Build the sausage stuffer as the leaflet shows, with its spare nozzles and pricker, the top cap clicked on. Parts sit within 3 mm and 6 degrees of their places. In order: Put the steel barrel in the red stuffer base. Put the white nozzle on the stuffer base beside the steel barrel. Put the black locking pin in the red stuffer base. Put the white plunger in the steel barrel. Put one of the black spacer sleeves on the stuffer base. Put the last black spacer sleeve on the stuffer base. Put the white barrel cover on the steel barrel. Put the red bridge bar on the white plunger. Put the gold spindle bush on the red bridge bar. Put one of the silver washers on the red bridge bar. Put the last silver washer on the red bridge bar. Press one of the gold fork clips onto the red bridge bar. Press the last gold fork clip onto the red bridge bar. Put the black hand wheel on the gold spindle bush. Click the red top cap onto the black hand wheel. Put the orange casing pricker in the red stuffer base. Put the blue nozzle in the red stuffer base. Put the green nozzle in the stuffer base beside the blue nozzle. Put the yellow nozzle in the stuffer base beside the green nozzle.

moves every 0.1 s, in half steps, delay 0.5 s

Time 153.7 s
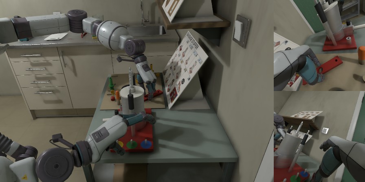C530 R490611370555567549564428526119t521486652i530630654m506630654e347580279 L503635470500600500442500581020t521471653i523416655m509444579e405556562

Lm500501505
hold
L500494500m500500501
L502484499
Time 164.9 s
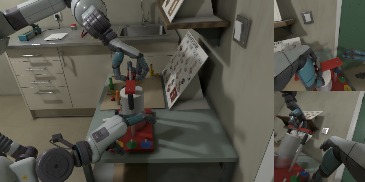C530 R490611370555567549564428526119t521486652i530630654m506630654e347580279 L487588419501592462400500499015t524466633i526418635m509444579e411518542

hold
L500504500t501494498i501506498
L500506500t501500500i500501500
Lt500501500i500499500
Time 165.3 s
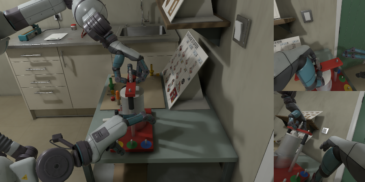C530 R490611370555567549564428526119t521486652i530630654m506630654e347580279 L487590419501592462400500499015t524466633i526418635m509444579e412519542

Lt500501500
L500498500t500501500i500499500
Lt500502500
L500496500t500506500i499495499m500500501e498490499
L501496502t500509500i499491499m500501506
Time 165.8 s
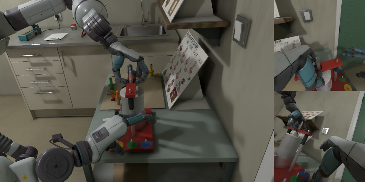C530 R490611370555567549564428526119t521486652i530630654m506630654e347580279 L487590419501592462400501499017t525467633i525416636m509444579e412520542

Lt499510506i498489504m500500507
Lt497507506i498492506m500500507
Lt497504505m500500507
Lt498501502i500500502m500501506
Lm500501505
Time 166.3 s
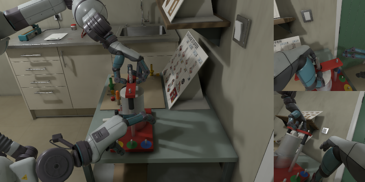C530 R490611370555567549564428526119t521486652i530630654m506630654e347580279 L488590419501592462400501499023t524471633i525413635m509444579e411518542

Lt501502503i499496505
Lt502512510i498485511
Lt502524513i498474512
Lt501527509i500475506m500500501
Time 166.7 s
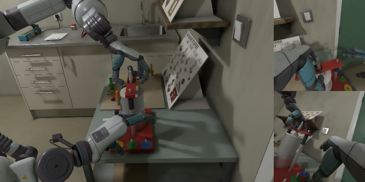C530 R490611370555567549564428526119t521486652i530630654m506630654e347580279 L488590419501592462400500499036t522480639i523403641m509445589e411518542

Lt498521502i501487501
Lt499510500i501493499
Lt498505499
hold
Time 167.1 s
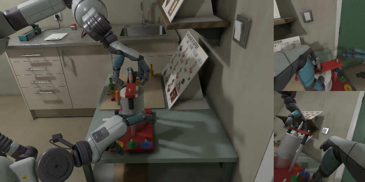C530 R490611370555567549564428526119t521486652i530630654m506630654e347580279 L488590419501592462400500499048t523487647i521393650m509446592e411518542

hold
hold
L504488522500508500500t500498501i500503501
L509476545500518500500t500494502i499506502
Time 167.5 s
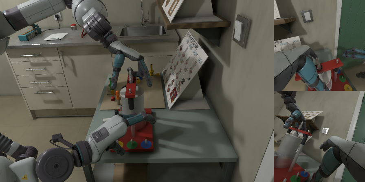C530 R490611370555567549564428526119t521486652i530630654m506630654e347580279 L488590419501592462400500499083t522512652i522371653m509446593e411518542

L513468580500524500500t500491502i499509502e464504569
L513474600500526500500t500489501i500510501e457510580
L513488613498526501500t500489500i500510500e452520585
L511510614499526502500t500491499i500510499
L511526612499526502500t500491500i500510500
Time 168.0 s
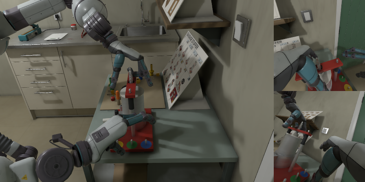C530 R490611369555567549564428526119t521486652i530630654m506630654e347580278 L488588422500593462400501502084t521513652i522372653m509446593e409518546

L509536608500526500500t500491500i500510500e462560568
L507542607500526500500t500490500i500510500e463556559
L504546605498526501500t500490500i500511500e469558549
L504548605499528502500t500491500i500505500e468560545
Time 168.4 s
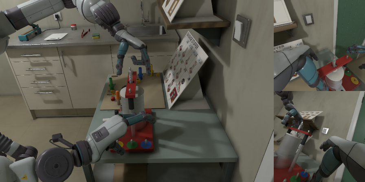C530 R490611370555567549564428527119t521486652i530630654m506630654e347579279 L490584442493592462402501520064t522499654i521385655m509446593e400522563

L504550605501530502500t500492500i500505500e477566534
L506550603500530500500t500498500i500503500e481562527
L505554601498528501500t500498500e482554522
L506554598498528501500t500498500i500504500m500500499e491544511
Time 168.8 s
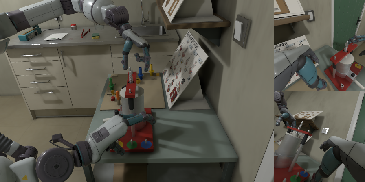C530 R490611370555567549564428526119t521486652i530630654m506630654e347579279 L491592464486592464407501538046t522488654i521398654m509446593e393534575

L506560598501526502500t500490499i501510499m500500497
L510558595501526502500t500499500i499500500m499500500
L509564593501524502500i500497500m500500501
L510558581500522500500e508534491
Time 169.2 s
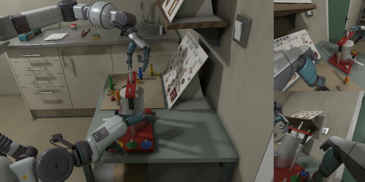C530 R490611370555567549564428526119t521486652i530630654m506630654e347579279 L492602485479592467417501556036t522481654i521404655m509446593e388547581

L507550565500516500500e513524488
L501542537501510502500e506518492
L498532513e505512494
L494526500
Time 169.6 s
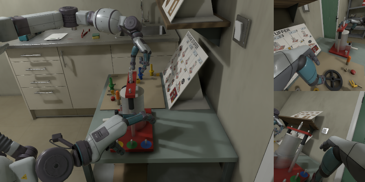C530 R490611370555567549564428526119t521486652i530630654m506630654e347579279 L493614506472592471428501570028t522476653i522409654m508446592e388556582

hold
L500500500
hold
hold
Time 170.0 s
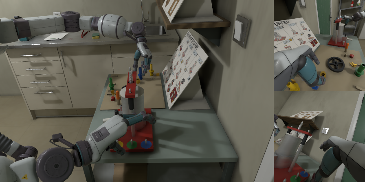C530 R490611370555567549564428527119t521486652i530630654m506630654e347580279 L494623517469591473436501577033t521479654i522405654m509446593e389561580

L497524497500504500500t500495500i500503500
L494546493502506499500t500492500i501506500
L491550492t500489500i501509501
L494532495t500489500i501511501
L498514499t500489500i501511500
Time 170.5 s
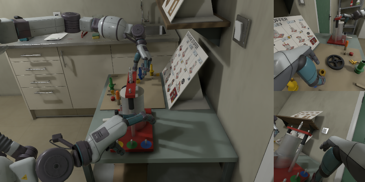C530 R490611370555567549564428526119t521486652i530630654m506630654e347579279 L493625517469591473436501577033t521479654i522405654m509446593e389561580

Lt500494500i501507500
Lt500501499i500504499
Lt500495498i501509498m500500498
Lt501488496i502515496m500501496
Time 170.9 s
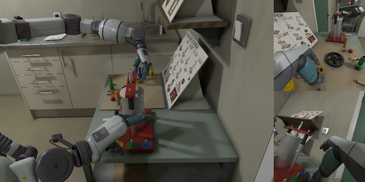C530 R490611370555567549564428526119t521486652i530630654m506630654e347579279 L492633516468592475438500578021t522470654i522412655m509446593e390565579

Lt502483495i503517495
Lm500500496
Lt501483496m500500496
Lm500500496
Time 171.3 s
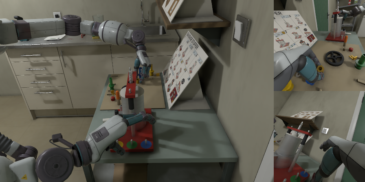C530 R490611370555567549564428526119t521486652i530630654m506630654e347579279 L492634516469592475438500578014t521466654i523418655m509446593e390565579

Lm500500496
hold
Lm500500496
L500496500
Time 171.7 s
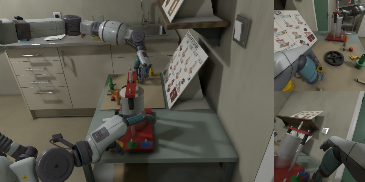C530 R490611370555567549564428526119t521486652i530630654m506630654e347579279 L492634516469592475438500578012t522465653i524420655m509446588e390565579

L499476498m500500497
L500448494500498500500m500499498e496472507
L499420477500492500500e489456514
L497406455500486500500e489452514
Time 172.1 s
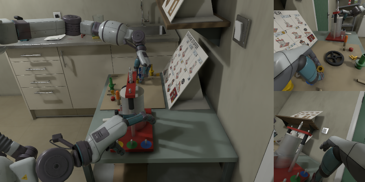C530 R490611370555567549564428526119t521486652i530630654m506630654e347579279 L492634516469592475438500578012t522465653i524420655m509446583e390565579

L495406435500482500500t502483495m500499499e491454511
L495412422500482500500e493454506
L495422414500484500500e505456496
L496422409499486498500
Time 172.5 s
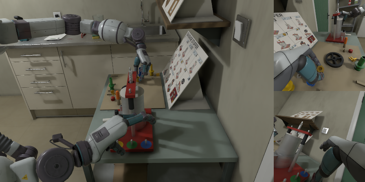C530 R490611370555567549564428527119t521486652i530630654m506630654e347580279 L492627515469592475437500578012t522465653i524420655m509445580e389560581

L495426406500488500500
L495426406500488500500
L495428406499488498500e522450475
L495430406499488498500
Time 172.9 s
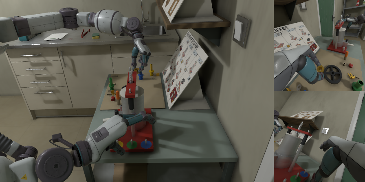C530 R490611370555567549564428526119t521486652i530630654m506630654e347580279 L491609501472592471428500569012t522465653i524420655m509444579e388551582

L495430406500488500500
L494430404500490500500e528452460
L496430403499490498500e529448456
L496430403499488498500e527444452
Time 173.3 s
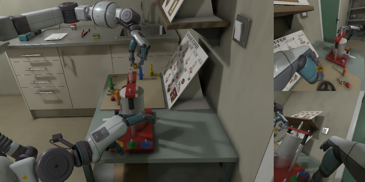C530 R490611370555567549564428526119t521486652i530630654m506630654e347579279 L491594482475592469422499563012t522465653i524420655m509444579e392542578

L494434404500488500500e526442448
L494430404500488500500e525440444
L495434401500486500500e522438441
L494442402500484500500e522438435
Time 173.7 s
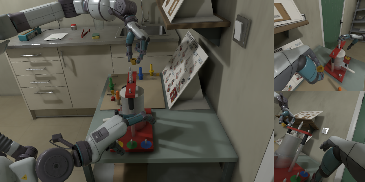C530 R490611370555567549564428526119t521486652i530630654m506630654e347579279 L490580462478592468417500556012t522465653i524420655m509444579e397531570

L494450404499484498500e517442439
L495466414499482498500e514448442
L496496437499482498500e510462455
L496520459500486500500
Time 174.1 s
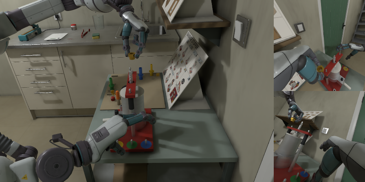C530 R490611370555567549564428526119t521486652i530630654m506630654e347579279 L489566442480592466413499549012t522465653i524420655m509444579e403519558

L499540482498492501500
L501544496
L501532502
hold
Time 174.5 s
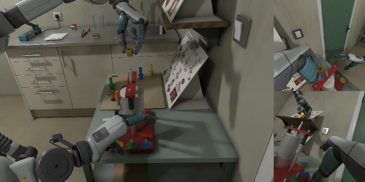C530 R490611370555567549564428526119t521486652i530630654m506630654e347580279 L488557423485592464407500538012t522465653i524420655m509444579e406509546

hold
hold
hold
hold
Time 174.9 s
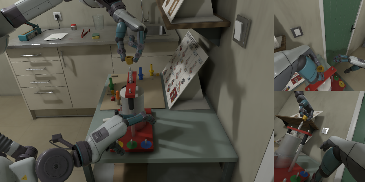C530 R490611370555567549564428527119t521486652i530630654m506630654e347580279 L488565420486592463406500533012t522465653i524420655m509444579e407511545

hold
hold
L500508500
L501520502500502500500e501504502
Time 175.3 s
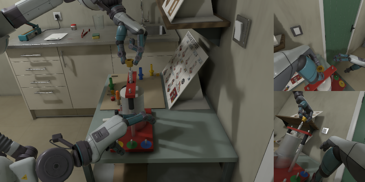C530 R490611370555567549564428526119t521486652i530630654m506630654e347580279 L488565420487592463406500533012t522465653i524420655m509444579e407511545

L501528502
L501528502
L500526500
L500524500
L500520500
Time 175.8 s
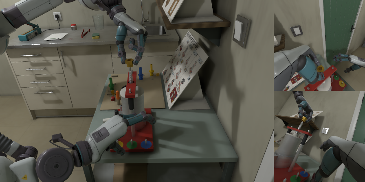C530 R490611370555567549564428526119t521486652i530630654m506630654e347580279 L488566420487592463406500533012t522465653i524420655m509444579e407511545

L500516500
L500508500
Lt503484496
hold
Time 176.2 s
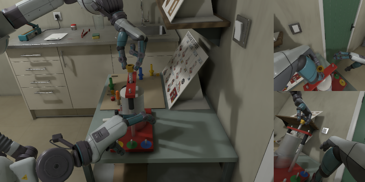C530 R490611370555567549564428527119t521486652i530630654m506630654e347580279 L488572420486592463406500534012t522465653i524420655m509444579e408513545

hold
hold
L499512498502502499500
L501524498
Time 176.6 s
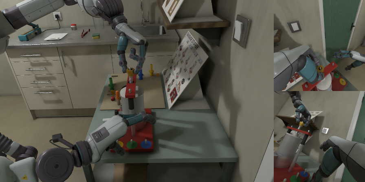C530 R490611370555567549564428526119t521486652i530630654m506630654e347579279 L488575420486592463406500534012t522465653i524420655m509444579e408514546

L501532498e507508494
L502530499e505504494
L499526498500502500500t500483496
L500520500
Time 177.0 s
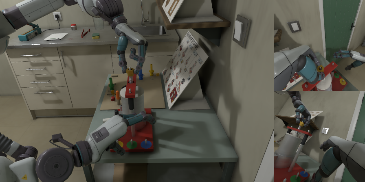C530 R490611370555567549564428526119t521486652i530630654m506630654e347579279 L488575420486592463406500534012t524465653i524420655m509444579e409515545

hold
L502502499
hold
hold
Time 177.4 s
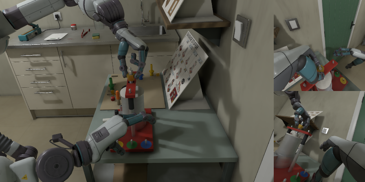C530 R490611370555567549564428527119t521486652i530630654m506630654e347580279 L488581420486592464406500535012t524465653i524420655m509444579e410516545

hold
L500504500t500487497i501512497
L500506500t500496499i500504499
Lt500501500i500499500
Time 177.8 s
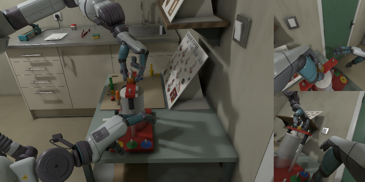C530 R490611370555567549564428527119t521486652i530630654m506630654e347579279 L488583420486592464407500536012t523465653i524420655m509444579e410517545

L500500500
L500498500i500499500
L500496500t500501500i500499500
Lt500503500i500497500
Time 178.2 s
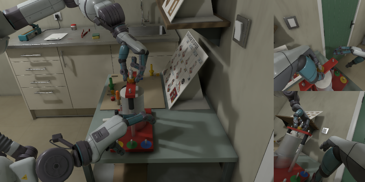C530 R490611370555567549564428526119t521486652i530630654m506630654e347579279 L488583420486592464407500536013t523466653i523420655m509444579e410518545

L502498501t500506500i500494500m500501504
Lt499509500i499491500m500500507
L500500500i499492500m500500507
Li499495500m500500508
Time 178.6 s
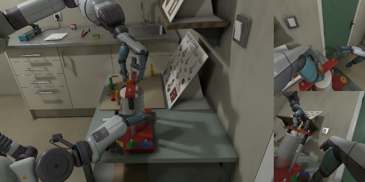C530 R490611370555567549564428526119t521486652i530630654m506630654e347579279 L488583420486592464407500536016t523467654i523418655m509444579e410517545

Lt499502500m500500506
Lm500501506
Li499499500
Lt500506501i499492501
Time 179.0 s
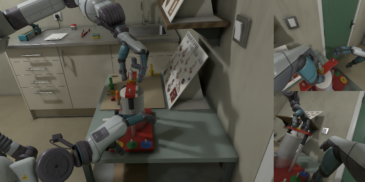C530 R490611370555567549564428526119t521486652i530630654m506630654e347579279 L489583420486592464407500536028t522475654i522409655m509445585e410518545

Lt499517501i499482501
Lt500528500i500470499
Lt500530498i500472497
Lt501521497i501481497
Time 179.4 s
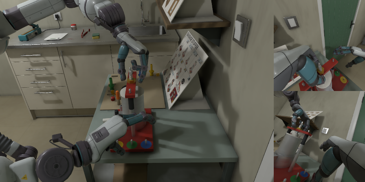C530 R490611370555567549564428526119t521486652i530630654m506630654e347579279 L489583420486592464407500536030t521477654i522407655m509446592e410517545

hold
Lt500503499
hold
L500500508502500499500t500498501i500503501
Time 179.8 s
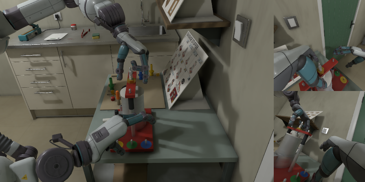C530 R490611370555567549564428526119t521486652i530630654m506630654e347579279 L489583420486592464407500536071t521504654i521378655m509446593e410517545

L503506530504504499500t500495501i500506501
L507512558506506498500t500491501i500509501e486514536
L509522587508510498500t500489501i500509500e478518551
L512524603510512497500t500489501i500507499e474524558
L514528609510512497500e474532558
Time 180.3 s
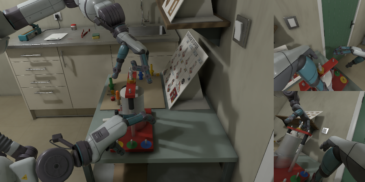C530 R490611370555567549564428526119t521486652i530630654m506630654e347579279 L489583420486592464407500536084t521513652i522372653m509446593e410517545

L518528607510512497500i500505499e474534554
L521530604511514497500t499499498i499507500e476532547
L523526604513516494500t499495499i499509496e475526543
L525528603513516494500t500492499i501510490e478528538
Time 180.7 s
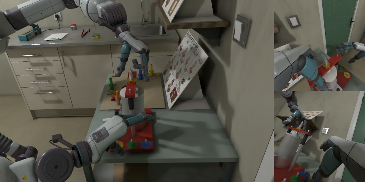C530 R490611370555567549564428526119t521486652i530630654m506630654e347579279 L490586433486594469409499541068t522504653i522385656m509446593e406521554

L527530605513516494500t500491498i502510485e481530533
L529528604514516492500t501490493i503509484e480526531
L529534602514516490500t502489485i502509490e481526529
L530536600512514490500t502489482i501505495e485530525
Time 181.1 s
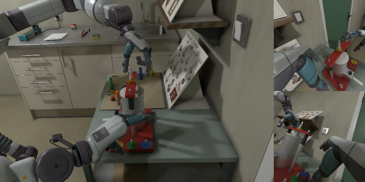C530 R490611370555567549564428526119t521486652i530630654m506630654e347579279 L493592455486596477413499549058t521497654i521393655m509446593e400527565

L529544598510514493500t501492486i500503499e486534523
L529548596508512493500t501492494i501504500e485536521
L528556594508510493500t500497498e487536519
L528558592507508494500e488536516
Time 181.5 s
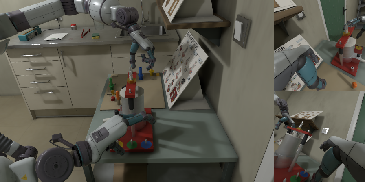C530 R490611370555567549564428526119t521486652i530630654m506630654e347579279 L499598477489599488419498558038t522485649i524407637m509446593e396533571

L528562592505506494500t500499500e489536514
L527566590505506494500t500497500
L527564584505506494500t501498500i500502500
L522560575505506494500i499500500
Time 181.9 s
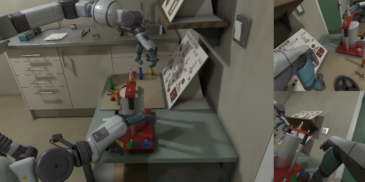C530 R490611370555567549564428526119t521486652i530630654m506630654e347579279 L505607497494600495425499566024t524474634i525413635m509446593e393541576

L518556561t500499500
L511548536501502498500t500499500i500499500e501522498
L504538513
L500520500
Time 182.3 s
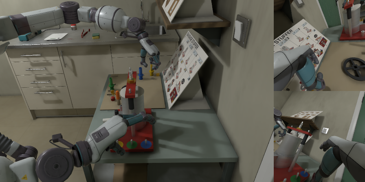C530 R490611370555567549564428526119t521486652i530630654m506630654e347580279 L511620516498600498428500570021t524471633i526415635m509446593e392549578

hold
L502498499
hold
hold
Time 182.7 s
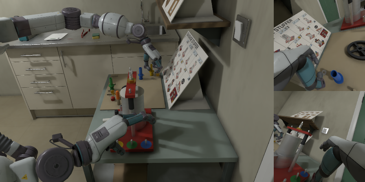C530 R490611370555567549564428527119t521486652i530630654m506630654e347579279 L514630527500600500430500571019t524470633i525415635m509446593e392555577

L501522502497500497500
L499544502496500495500
L497552505497500497500
L501536502
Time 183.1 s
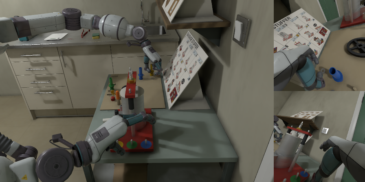C530 R490611370555567549564428526119t521486652i530630654m506630654e347579279 L514632527500600500430500571019t524470633i525415635m509446593e393555577

L500518500
L499506498
hold
hold
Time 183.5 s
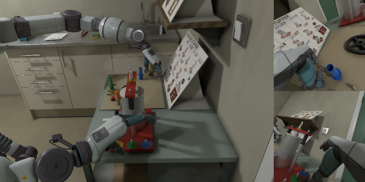C530 R490611370555567549564428526119t521486652i530630654m506630654e347580279 L514639527502600498430503571019t524470633i525415635m509446593e392560578

Lt500500501
Lt500498501i500502501
L500504500t500495500i500504500
L500502500i500505500
